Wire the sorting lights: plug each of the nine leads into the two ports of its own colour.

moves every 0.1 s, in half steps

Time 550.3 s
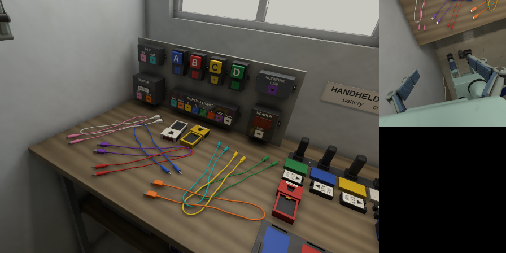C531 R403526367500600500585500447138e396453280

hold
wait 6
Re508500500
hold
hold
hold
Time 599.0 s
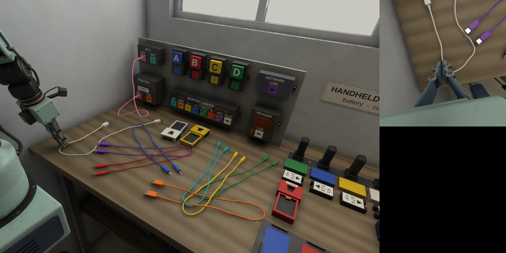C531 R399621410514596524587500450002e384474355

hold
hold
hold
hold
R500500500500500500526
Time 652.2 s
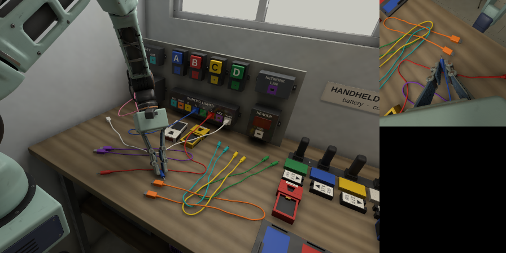C531 R487622384526582449411500454012e456490376

R502504501502500501494
R502504501501500502494
R502504501500500500500
hold
hold
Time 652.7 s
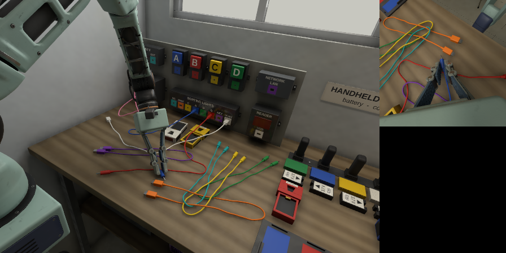C531 R487622384526582449411500454011e456490376

R501496502
R501484504
R498462509498494499500e481478491
R496444518498486499500
R493428529495478495500
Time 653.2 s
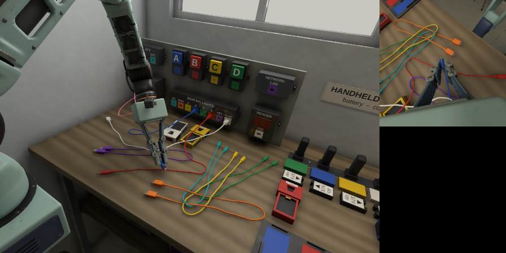C531 R487612387531581450415500448011e453485373

R494416539490470494500
R494410547490464492500
R494410553489458490500
R495420559491450488500
R495432568491442490500
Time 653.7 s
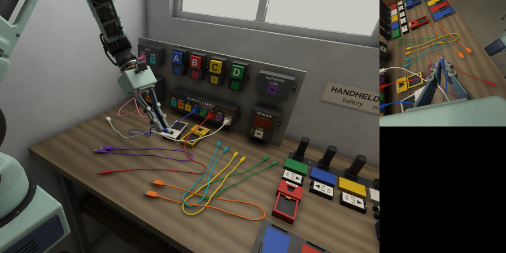C531 R485590402555574461442500418011e442476368

R497448575494436491500
R497460582498428492500
R498470585500424494500
R497472590500422494500
R496474592501422496500
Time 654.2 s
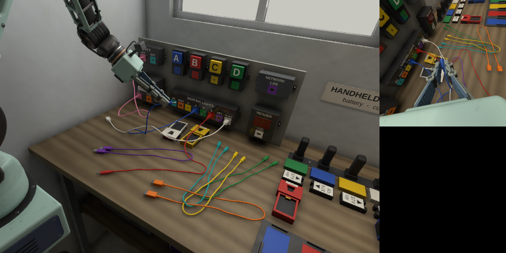C531 R484579425572569506508500400011e436469361

R495474590501422496500
R497474588503422495500
R495474590505420495500
R495474588505422497500
R494476585504426499500
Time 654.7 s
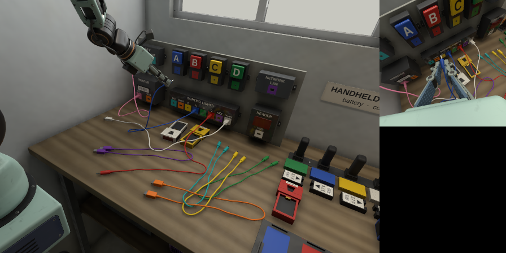C531 R483572450552565555573500432011e437464351

R496478580502432499500
R498480577500436500500
R503486559497458503500
R508494539491482506500
R505498534489494507500
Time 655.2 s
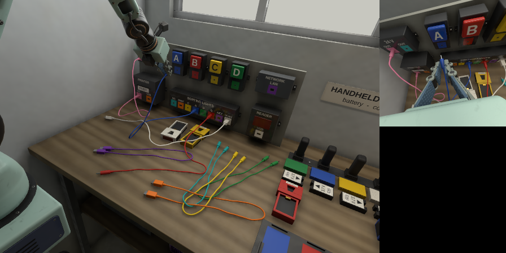C531 R483569466525569568594500466011e444466352

R503496534489498505500
R505498526487506506500
R508498521485516506500e416528556
R509500516483520505500e431532552
R512502513483520505500
